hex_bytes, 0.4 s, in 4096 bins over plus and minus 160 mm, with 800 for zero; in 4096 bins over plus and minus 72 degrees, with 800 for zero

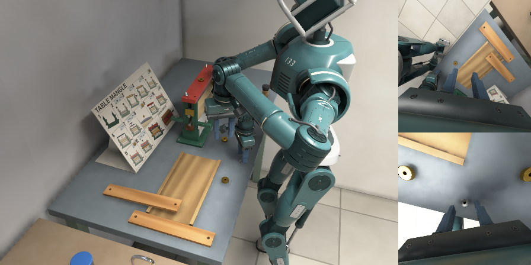R 174 918 1052, 0 100 0, -19 0 98, 44. L 74 646 842, 0 100 0, -98 0 -19, 33. Base. Camera 952, 0 61 80, 100 0 0

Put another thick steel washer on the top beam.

8037FE8F6800800800B50800800800800800800B45800800800
